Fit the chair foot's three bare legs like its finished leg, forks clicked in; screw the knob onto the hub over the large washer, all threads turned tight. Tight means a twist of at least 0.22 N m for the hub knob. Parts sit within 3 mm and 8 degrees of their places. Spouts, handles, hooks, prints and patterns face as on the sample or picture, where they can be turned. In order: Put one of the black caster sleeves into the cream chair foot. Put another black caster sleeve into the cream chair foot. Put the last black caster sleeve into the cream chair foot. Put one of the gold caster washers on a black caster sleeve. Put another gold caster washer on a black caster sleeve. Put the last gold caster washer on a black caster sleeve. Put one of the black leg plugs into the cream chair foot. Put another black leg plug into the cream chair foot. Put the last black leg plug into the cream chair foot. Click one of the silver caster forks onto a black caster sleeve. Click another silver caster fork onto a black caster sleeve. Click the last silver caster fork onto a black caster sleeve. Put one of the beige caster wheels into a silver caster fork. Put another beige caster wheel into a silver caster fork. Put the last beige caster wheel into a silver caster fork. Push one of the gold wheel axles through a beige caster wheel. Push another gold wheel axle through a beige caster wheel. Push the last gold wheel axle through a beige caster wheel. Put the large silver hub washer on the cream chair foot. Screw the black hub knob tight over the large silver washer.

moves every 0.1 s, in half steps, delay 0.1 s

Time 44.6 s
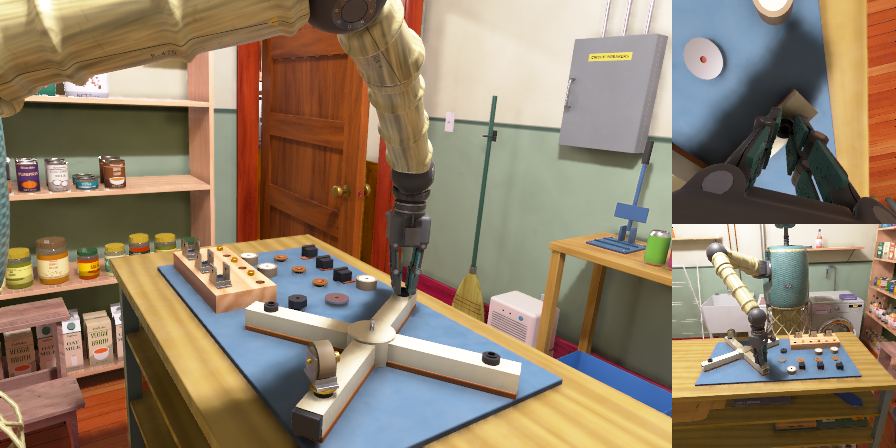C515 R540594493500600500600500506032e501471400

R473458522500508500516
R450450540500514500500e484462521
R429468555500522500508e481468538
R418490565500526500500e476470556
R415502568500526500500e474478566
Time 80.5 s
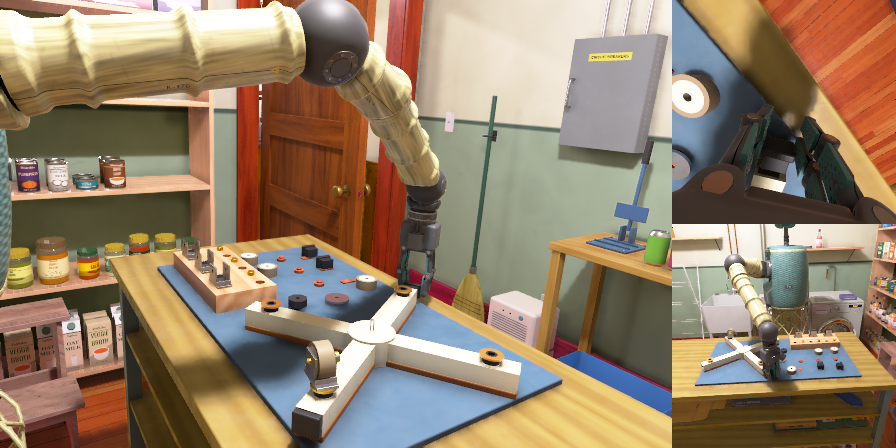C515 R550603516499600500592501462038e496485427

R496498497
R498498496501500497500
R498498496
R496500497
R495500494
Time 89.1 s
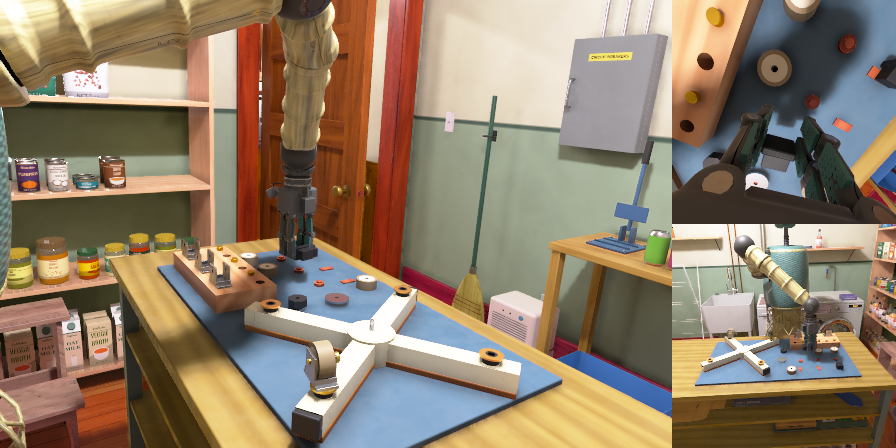C515 R477591530500600500570500572038e485460434

R457496407498484501500e513466440
R456498406498484501500e509464442
R454498407498482501500
R454498407498482501500
R457498407498484501500e502470450
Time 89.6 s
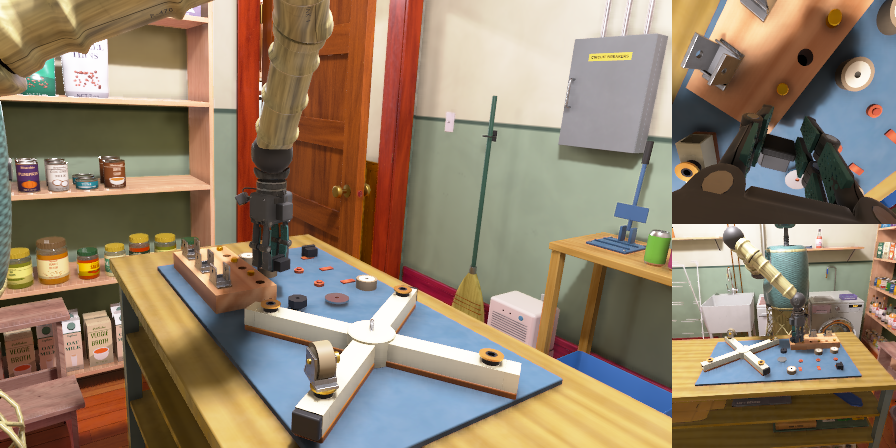C515 R466590504500600500557500582038e487449419

R457500407498484501500e502474450
R457504407498484501500e500476455
R457506412498484501500e499476461
R460516417498484501500e499484471
R464524426498486501500e502494481
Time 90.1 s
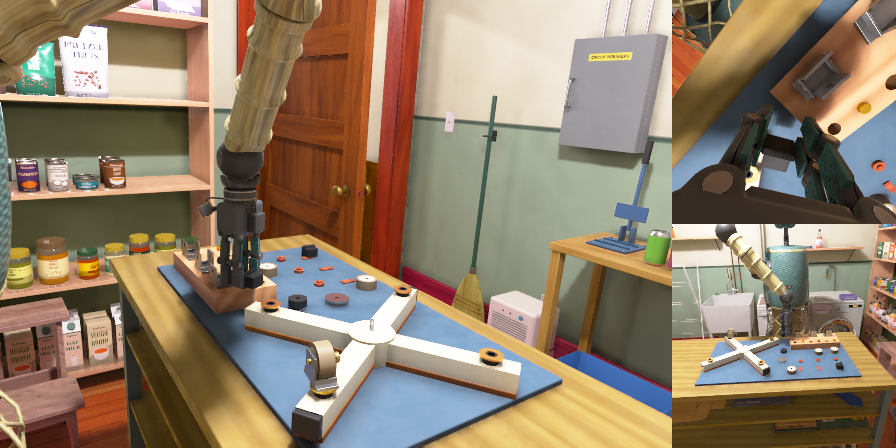C515 R454592480500600500544500590038e486443408

R475534443498488501500e505506497
R486540462500492500500e507516510
R495540485500496500500e509522518
R501534497e508524521
R502524504e505518515
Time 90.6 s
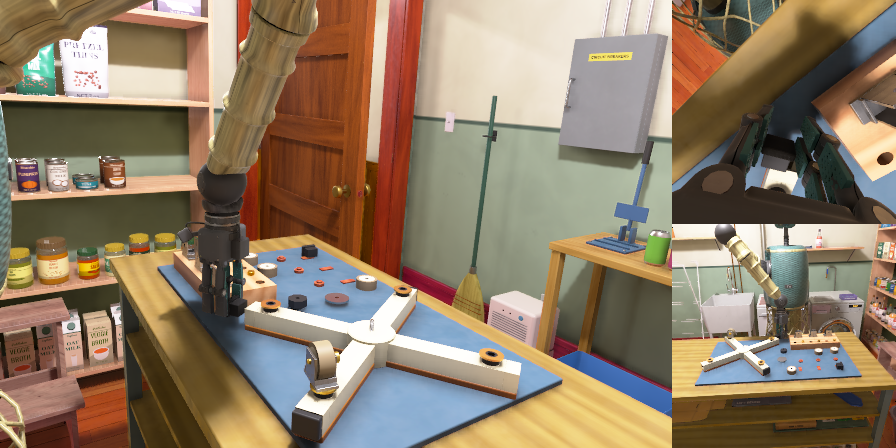C515 R451602471500600499538501592038e488447410

R502514504e503512510
R501506502e502506504
hold
hold
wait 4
R502500504
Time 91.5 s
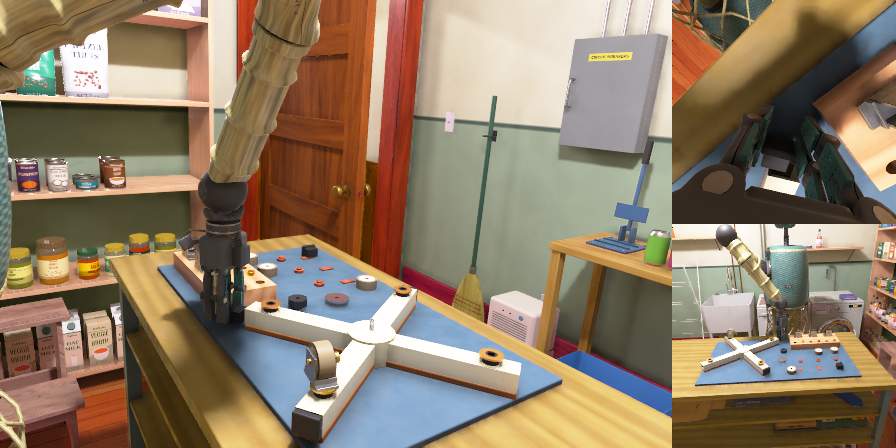C515 R451604471500600499539501592038e489449411

R504498507
R505498511499500498500
R506498513
R506500513497500499500
R504500509
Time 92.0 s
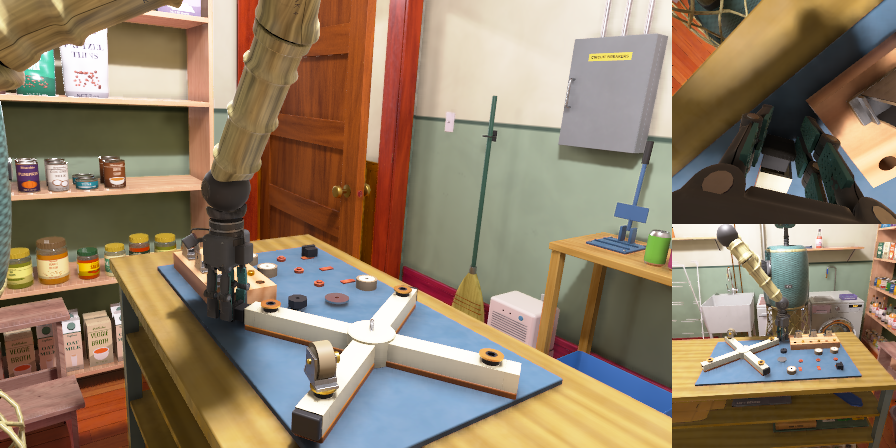C515 R453603474501600498539501592038e488449413

hold
hold
hold
hold
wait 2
R501500502
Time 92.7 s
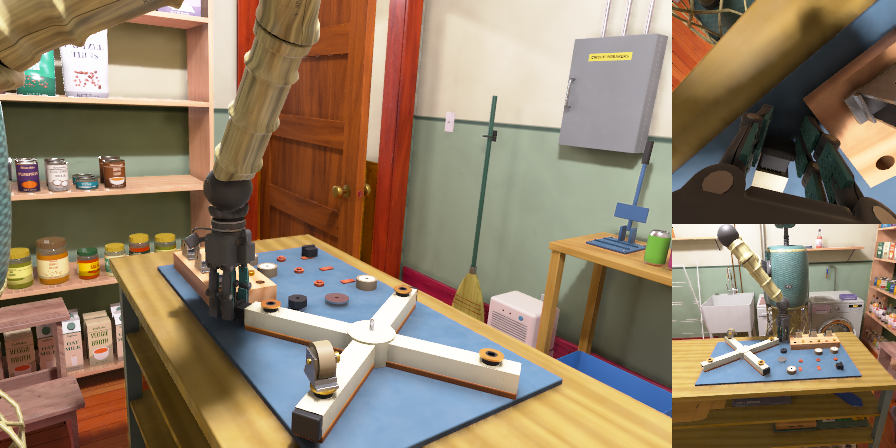C515 R453604474501600498539501592038e488449414

R503500501
R502500499
R502500499
R505500497
R509500496
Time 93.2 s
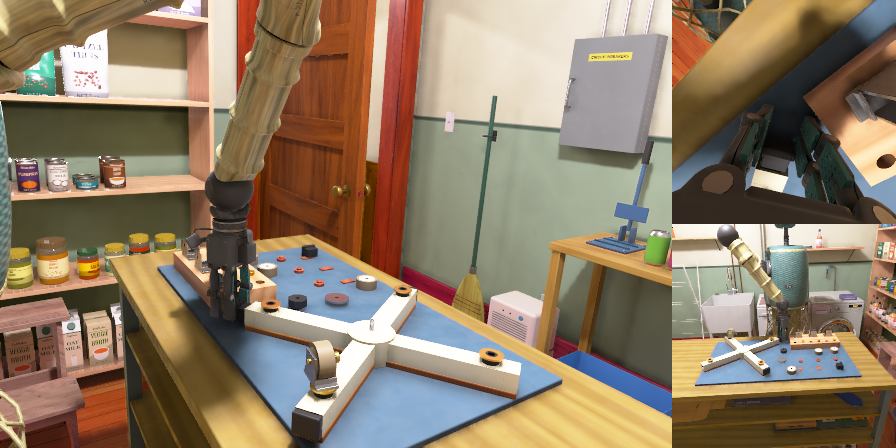C515 R454604474501600498539501592038e489449413

R513498494
R519500493
R521500492
R522500491e506502481
R526500489
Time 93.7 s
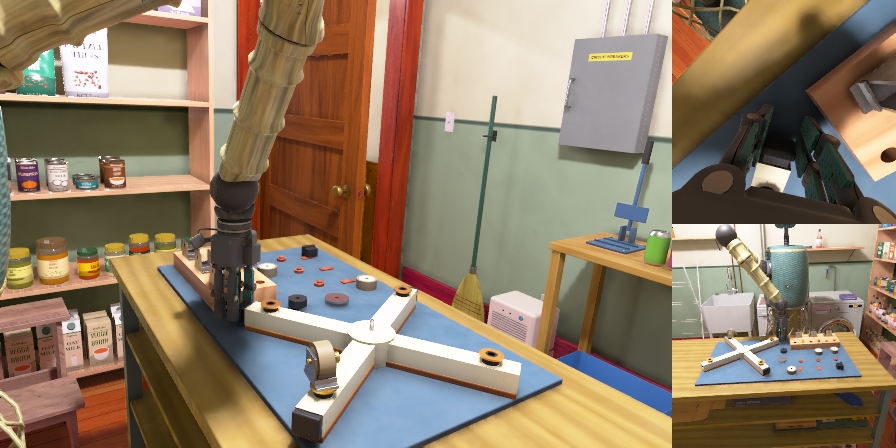C515 R456603473500600499538501592038e490449409

R526502489
hold
hold
hold
R515500495
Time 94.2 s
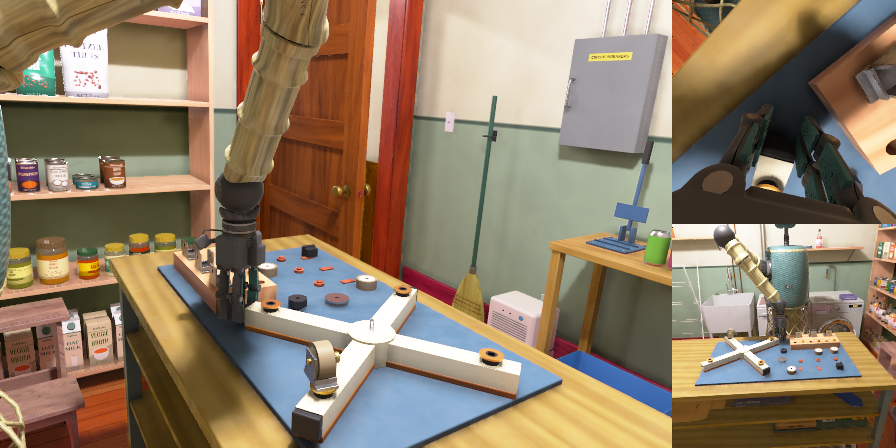C515 R458603472500600499538501592038e490450408

R517500494
hold
hold
R508502498
R500502500
hold
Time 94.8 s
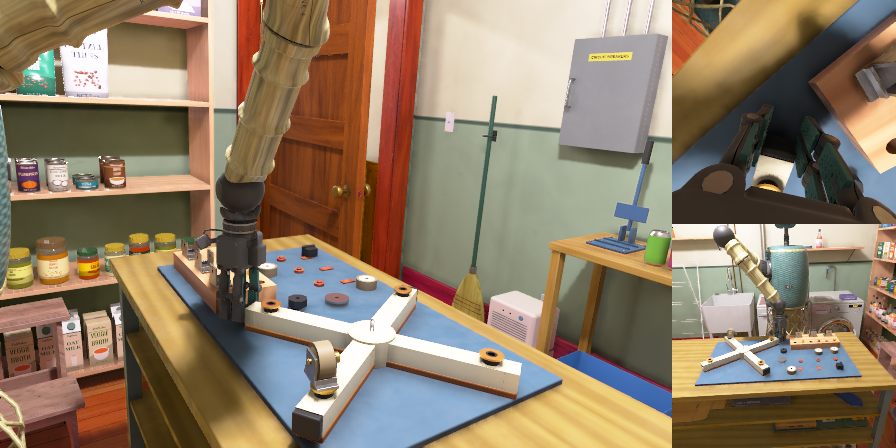C515 R458603472499600499539501592038e490449408

R500500500499498498513
hold
hold
hold
R500500500
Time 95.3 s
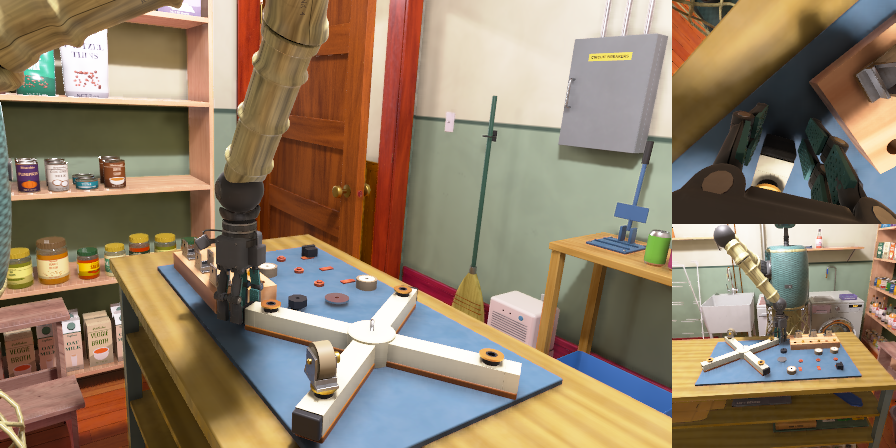C515 R458604472500600498538501592052e490449408

hold
hold
R496488502
R495472504
R495448512500502500500e489470481
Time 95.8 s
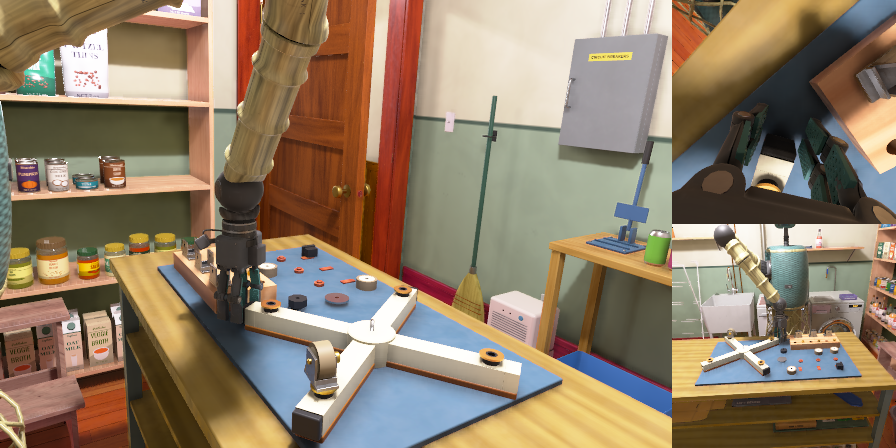C515 R458602473500600498538501592052e489447408

R496432524500506500500e486464476
R502428546500508500500e485468487
R510436566500512500500e487480502
R519448584500514500500e490492520
R522462594500514500503e492504537
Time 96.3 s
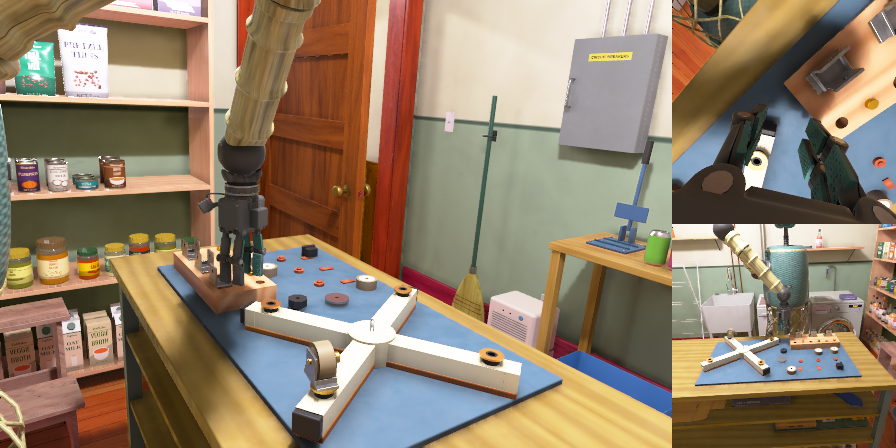C515 R459585484501600498545501589052e485440407

R521472599500514500500e493512550
R522480600501514502500
R523486602503514501500
R523492602502514499500
R521494603502514499500e490530565
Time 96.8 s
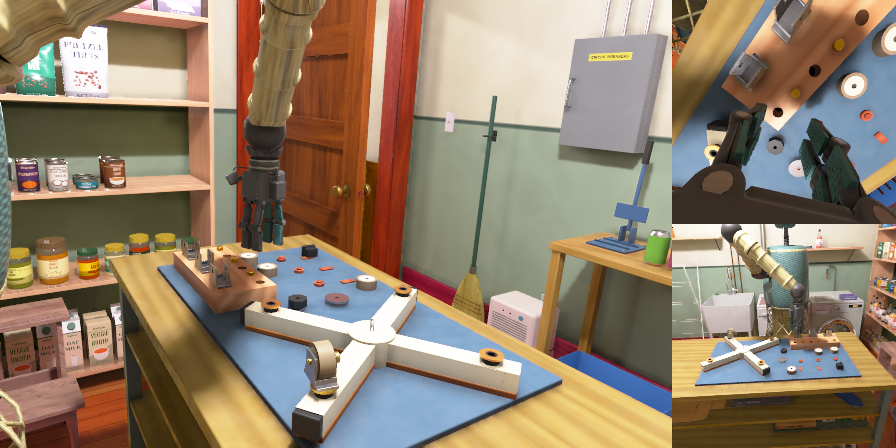C515 R465578512500600499557501582055e483445423

R521496603502514499500e491536564
R523500602502514499500e488536566
R525502601502516499500e483538571
R523504602502516499500e481542570
R523506602502514499500e479546570
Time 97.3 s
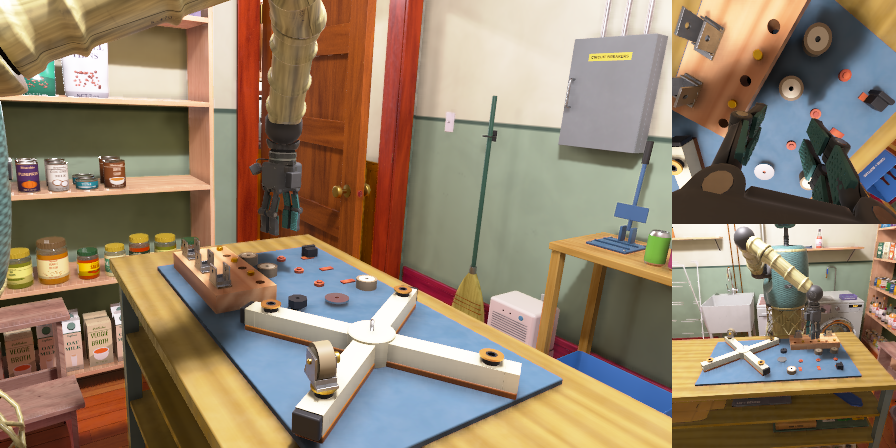C515 R472578540499600499568502573055e479456441

R523512602502514499500e475552572
R523516602502514499500e472558574
R524522600501514497500e469564573
R524526600503514496500
R523538593503514496500
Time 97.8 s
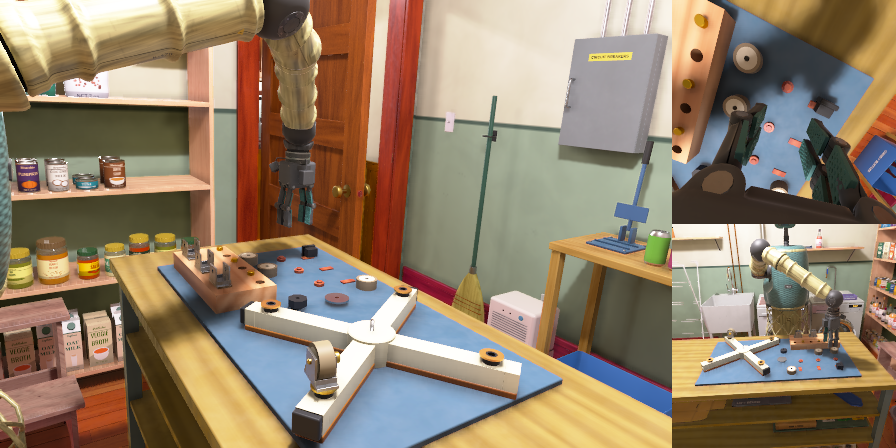C515 R478582568499600499577502564055e471474462

R522552585502514499500
R515560568502512499500
R513562549503510496500
R508546525503506496500
R504528509
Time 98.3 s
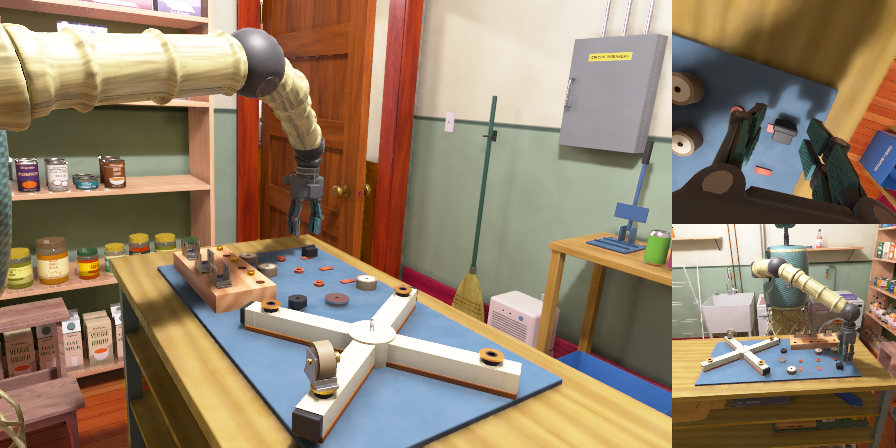C515 R482596587499600500584501555055e462495477

R503514501501502497500
hold
R500500500
hold
hold
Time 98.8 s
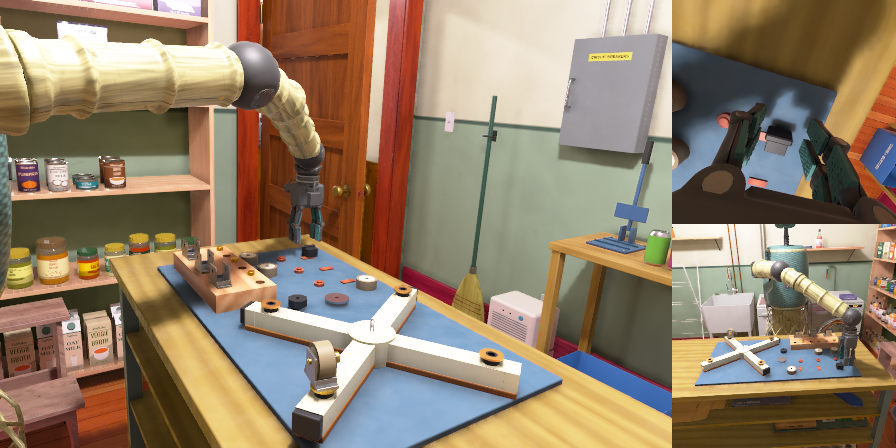C515 R482598588500600500584500554055e461496478

hold
hold
R500500500
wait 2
R499508498
R499518498
R500530500e501526502
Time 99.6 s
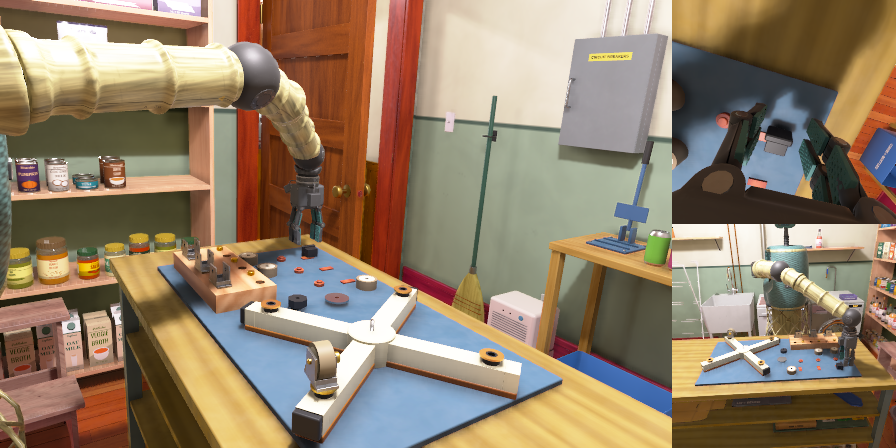C515 R482600588500600500584500554055e461497478

R500536500500502500500e500528500
R500530500e499524503
R500514500
R497506499
hold
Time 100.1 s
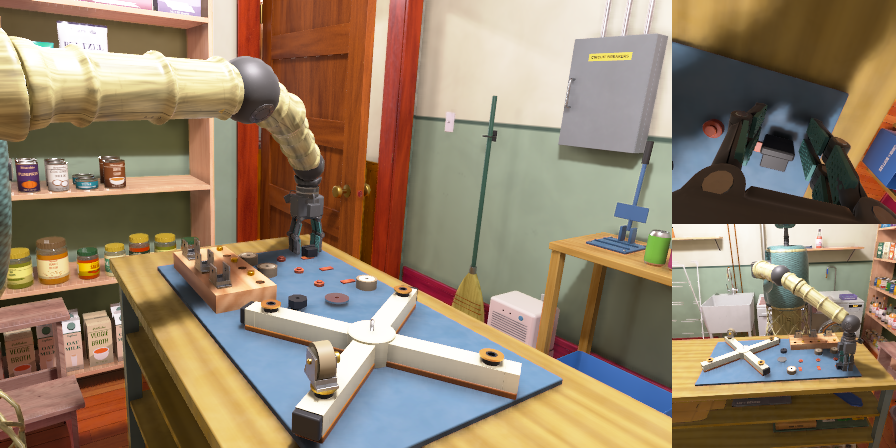C515 R482606588500600500585500553055e461502478

hold
R500500500500500500460
R500500500500500500460
R498500501500500500460
R498500501500500500461
hold
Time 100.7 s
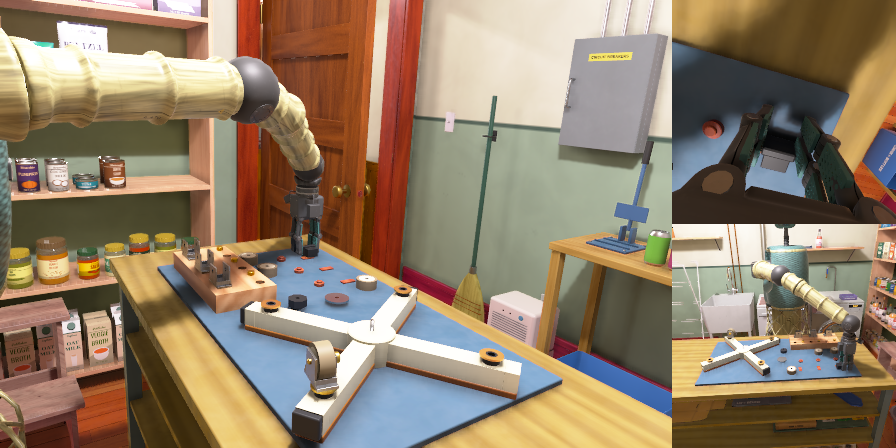C515 R482606588500600500585500553038e461502478

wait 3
R500490500
R503478496
R508462485500506500500
R517450472500514500500
R533446453500522500500
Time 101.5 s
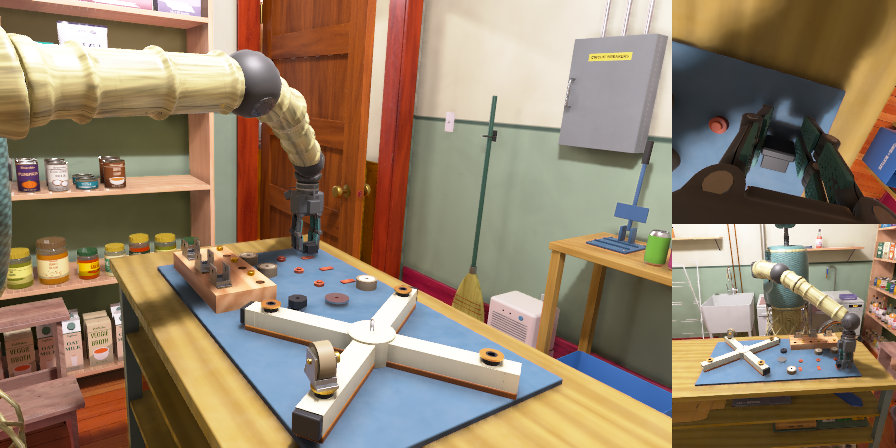C515 R483601586500600500586500550038e464494475

R542452435501528502500
R550462420501534502500e553438432
R557472412498536501500
R558480409498536501500
R558484409498538501500
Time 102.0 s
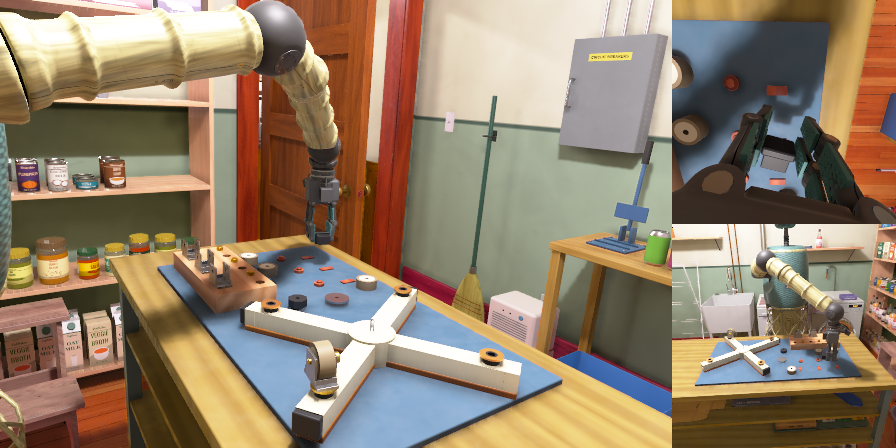C515 R496590566500600501597500523038e476477458

R558488409498538501500e536460433
R558490409498536501500e535466431
R560492408500536500500e532466433
R559492407500538500500e527464436
R555494408498538501500e523470438
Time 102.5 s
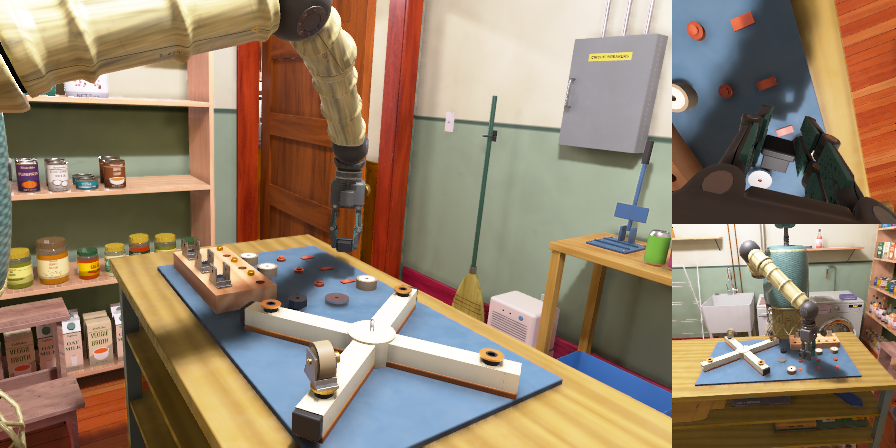C515 R513588541500600501599500487038e485466439

R558496409498536501500e521474438
R560498408498536501500e519476439
R560496408498538501500e518478440
R558498409499538498500e516482441
R558498409499536498500
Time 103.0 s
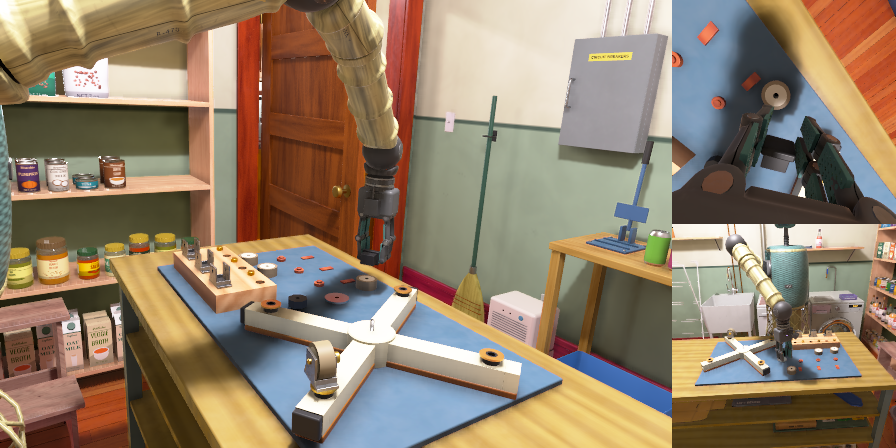C515 R529587515500600501588501453038e491460422

R561498410498536501500
R563498411498538501500
R566500412500538500500e514494446
R565502415500536500500e515500448
R565502415499536498500e514504451
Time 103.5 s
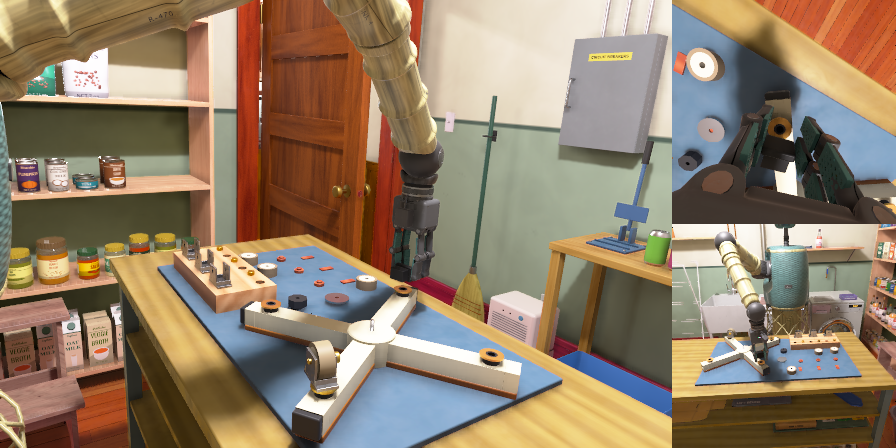C515 R547586491500600501566501425038e494458407

R565502415497538499500
R567502414498538501500
R565502415500536500500
R565506410499536498500
R564506413499538498500e511514459
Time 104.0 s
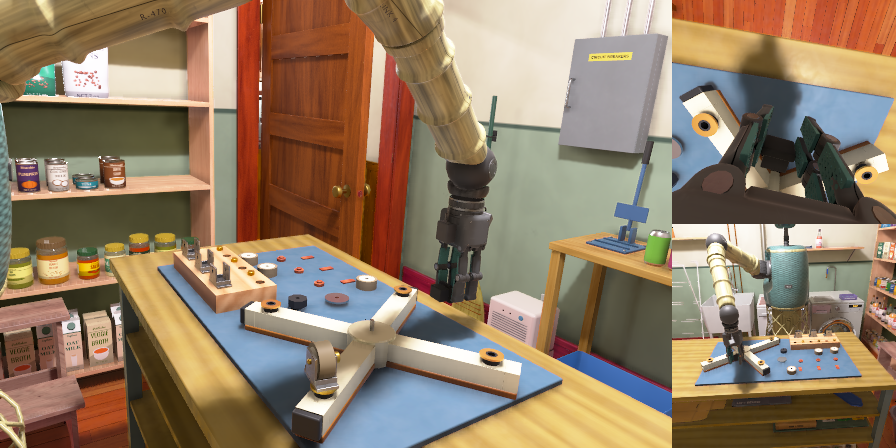C515 R565587467500600500536501407038e497460395

R562506414500538500500e512518456
R562508412500538500500e512520461
R561512410499538498500e512522465
R559514411497536499500e511526468
R554518411500536500500
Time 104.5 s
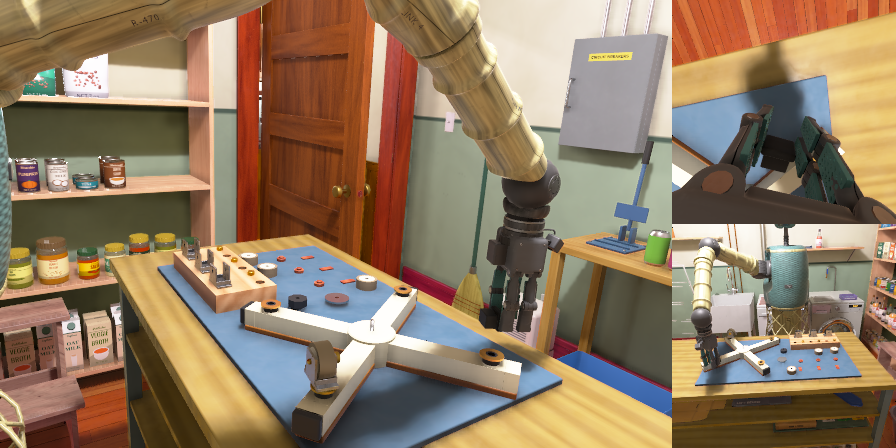C515 R583590442500600500501500400038e501466384

R550524411500536500500
R533534417499536498500
R519540430499534498500
R500538451497526499500
R488532470497518499500
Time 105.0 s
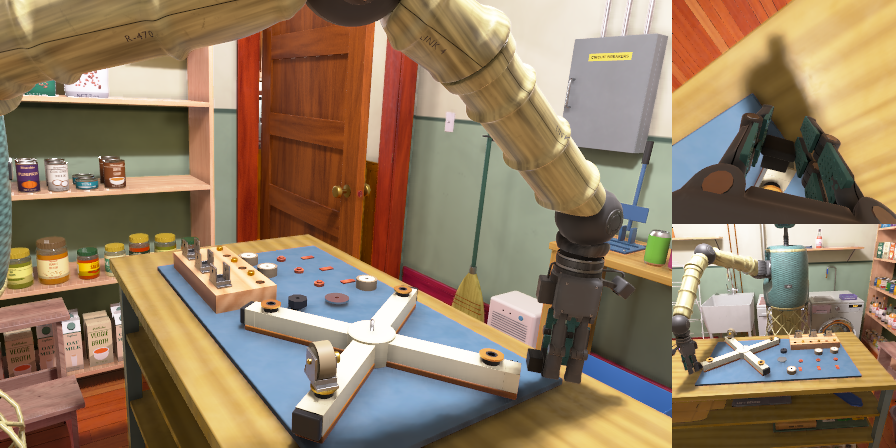C515 R593599420500600500468500405038e503473378

R483518488499512498500
R485508501500506500500
hold
R496500502
hold
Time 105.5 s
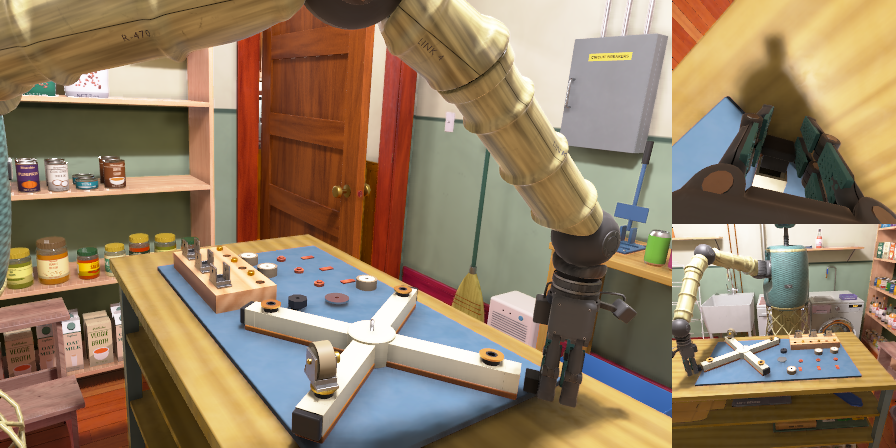C515 R590603418500600500461500408038e503472378

hold
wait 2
R498498501
R496498502
hold
hold
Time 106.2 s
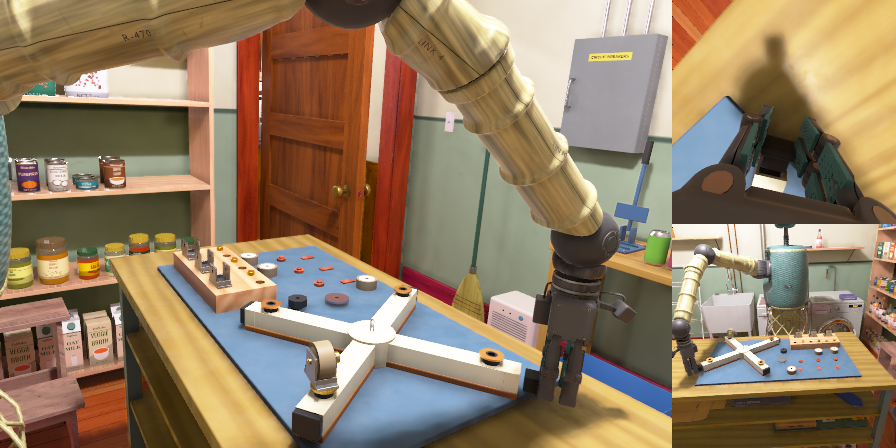C515 R590603418500600500461500408038e503472378

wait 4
R496498502
R495498503
R493498504
R493498504
R491498504
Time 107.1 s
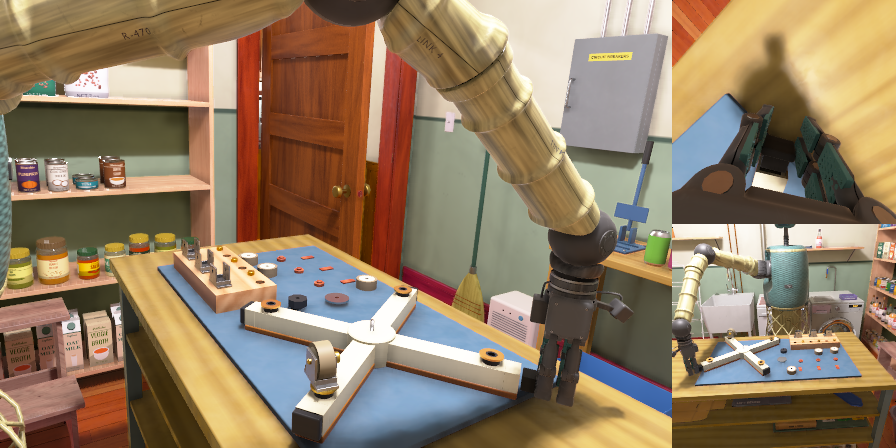C515 R588603419500600500461500408038e503471378

R489498505e498496492
R486498507e499496494
R481498507
R478498509
R475498512
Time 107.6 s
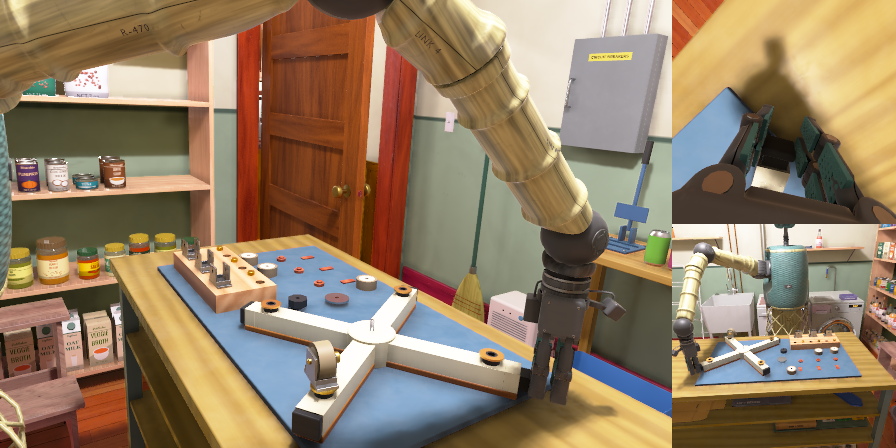C515 R586603419501600500461500408038e502469377

R473498513
R473498513
R478498511
hold
R486498507
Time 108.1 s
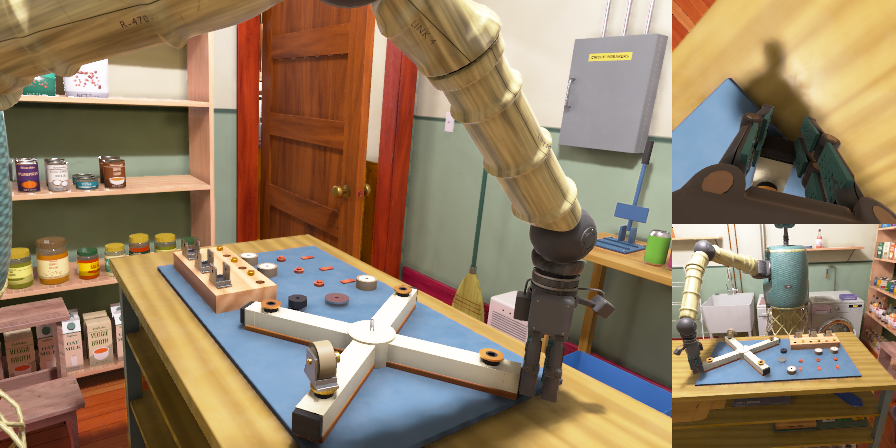C515 R584603420501600499461500408038e501467378

hold
hold
R484498508
R482498509
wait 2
R491498504
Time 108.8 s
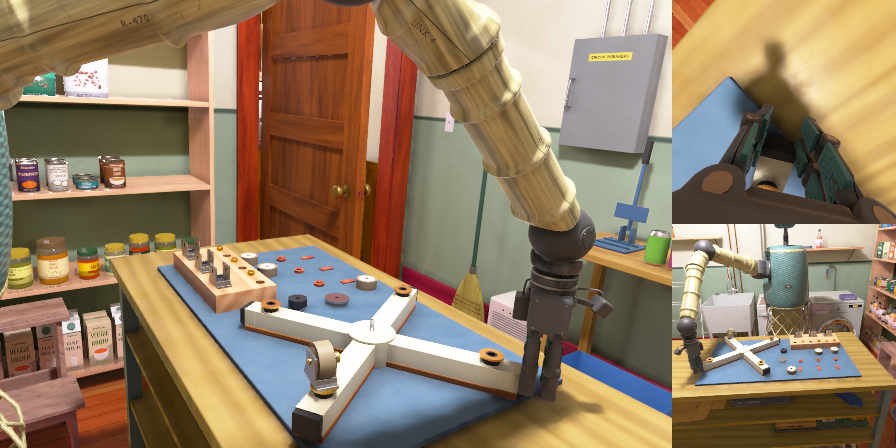C515 R583603420501600499461500408038e501467378

R499498503
R501498502
R501498502501500502513
hold
hold
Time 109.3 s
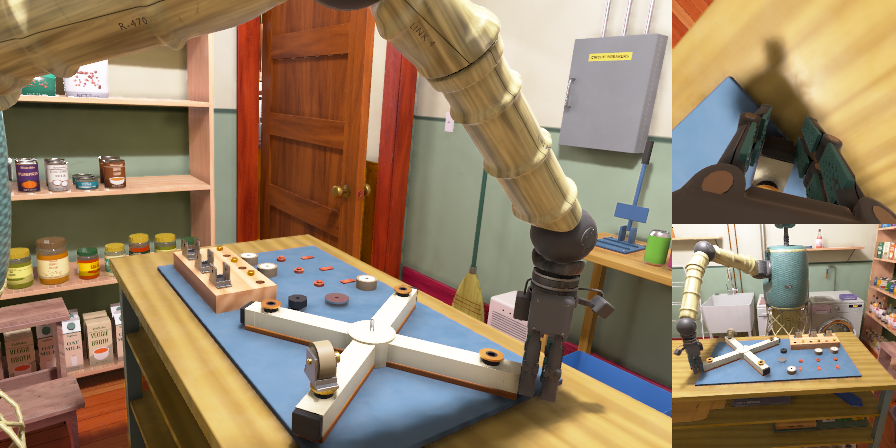C515 R584603421500600500461500408052e502468377

hold
hold
hold
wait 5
R504488498
R505472497
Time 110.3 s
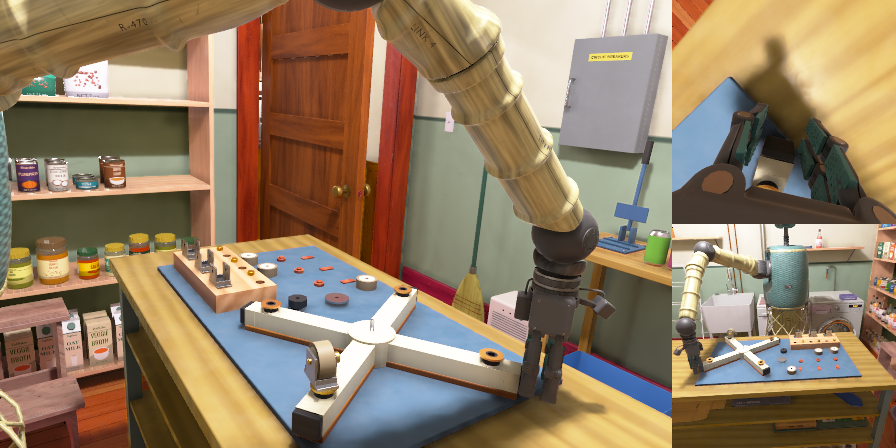C515 R584603420500600500461500408052e502468377

R499452503500498500500
R485438510500494500500
R457440526500488500500
R430450539500484500500e473436495
R415462548500482500500e472436502
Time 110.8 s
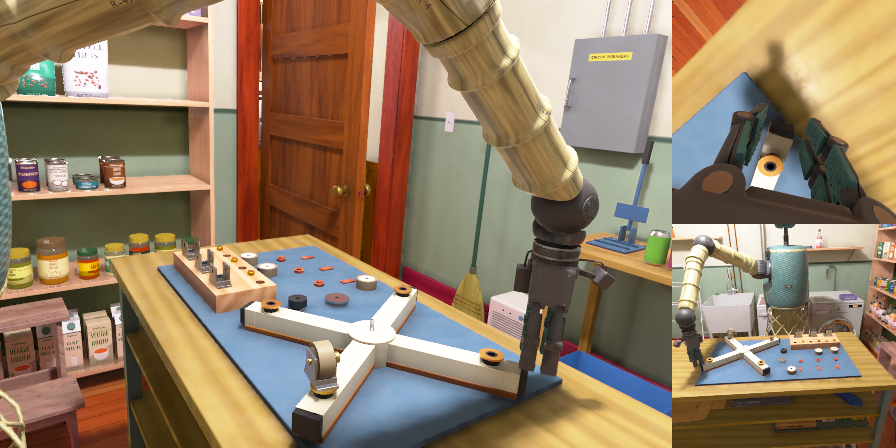C515 R578590424500600500467500406052e496455375

R407472552500482500500e472442511
R404480554498482501500e473448518
R402484555499482503500e473452522
R403486556501482502500e473454527
R402488555501482502500e474458528
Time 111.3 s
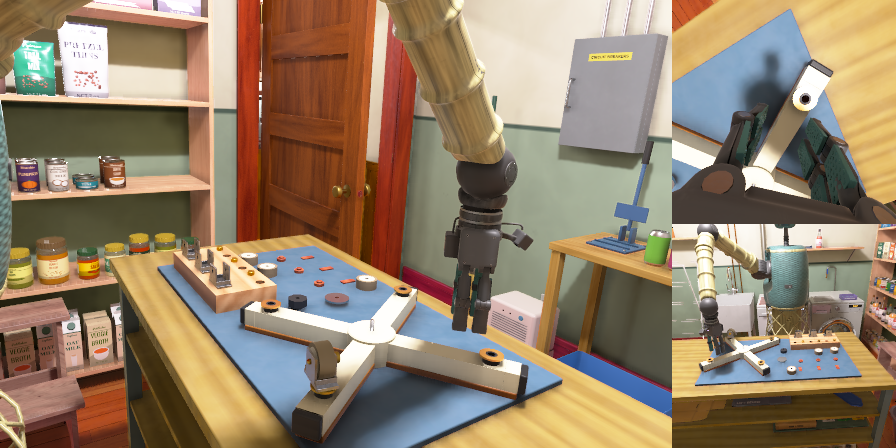C515 R553583438500600500484500401052e489439381

R402490555501480502500e473460531
R402492555500480500500e473464536
R402494555498482501500e475468539
R404492554499482503500
R404494554501482502500
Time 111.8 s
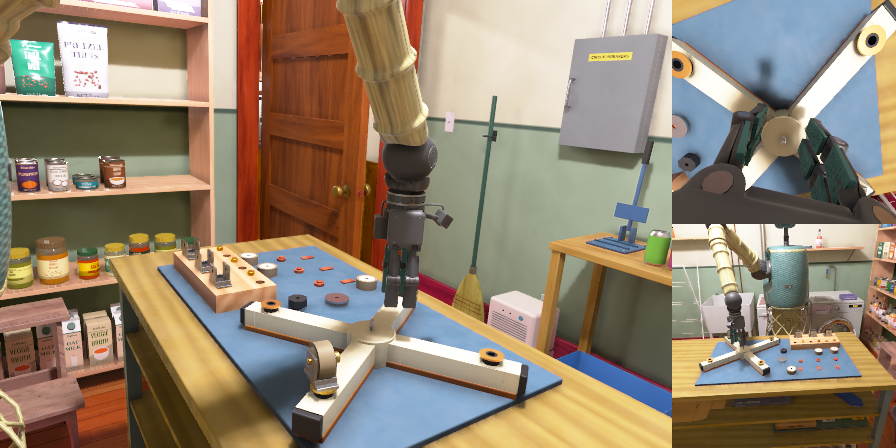C515 R526581452501600500502500400052e481429392

R404496554501482502500
R403496556500480500500e470476548
R402496555500480500500
R403498552501482502500
R404496554501482502500
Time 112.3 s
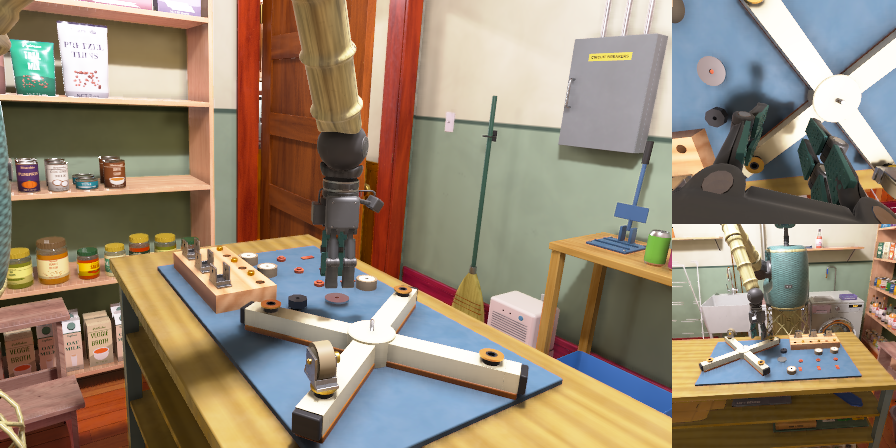C515 R499580467501600500520500402052e471422407

R404498554501482502500
R402498555501482502500e465486555
R402500555500482500500e463490556
R404500554500482500500e462490559
R404500554501482502500
